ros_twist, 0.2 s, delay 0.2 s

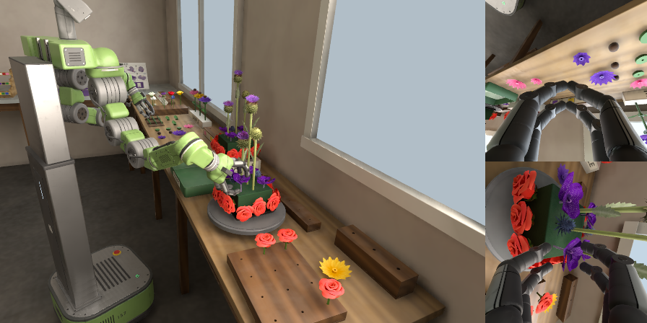R 265 -752 1046, 76 -1 -65, 65 0 76, 45, tips 19 -30 146, 18 30 146, -18 30 146, -18 -31 147. L 506 270 1013, 34 -48 -81, 76 64 -5, 0, tips 19 8 146, 18 -5 146, -18 -7 146, -18 7 146. Base. Camera -406 -1426 1530, 66 64 -40, 71 -70 4

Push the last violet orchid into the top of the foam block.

right_twist: {linear: {x: 0.000, y: 0.001, z: -0.044}, angular: {x: -0.01, y: 0.03, z: 0.00}}
right_gripper: {position: 0.044}
right_thumb: {thumb_x: 0.000, thumb_y: 0.000, thumb_z: 0.000}
right_index: {index_x: 0.000, index_y: 0.000, index_z: 0.000}
right_middle: {middle_x: 0.000, middle_y: 0.000, middle_z: 0.000}
right_ring: {ring_x: 0.000, ring_y: 0.000, ring_z: 0.000}
left_twist: {linear: {x: 0.000, y: 0.000, z: 0.000}, angular: {x: 0.00, y: 0.00, z: 0.00}}
left_gripper: {position: 0.000}
left_thumb: {thumb_x: 0.000, thumb_y: 0.000, thumb_z: 0.000}
left_index: {index_x: 0.000, index_y: 0.000, index_z: 0.000}
left_middle: {middle_x: 0.000, middle_y: 0.000, middle_z: 0.000}
left_ring: {ring_x: 0.000, ring_y: 0.000, ring_z: 0.000}
cmd_vel: {linear: {x: 0.000, y: 0.000}, angular: {z: 0.00}}
